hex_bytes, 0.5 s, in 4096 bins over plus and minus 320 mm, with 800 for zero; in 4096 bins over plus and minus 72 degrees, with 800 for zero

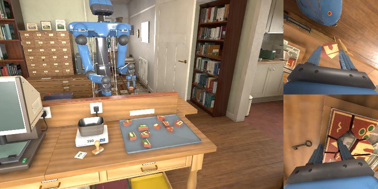R -310 604 1429, 0 100 0, -60 0 80, 51. L -113 546 1773, 0 100 0, 85 0 53, 58. Base. Camera 642, 0 34 94, 100 0 0

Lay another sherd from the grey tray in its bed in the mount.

80781774F8008008007B47F47E17FE8037F78007D3800800800
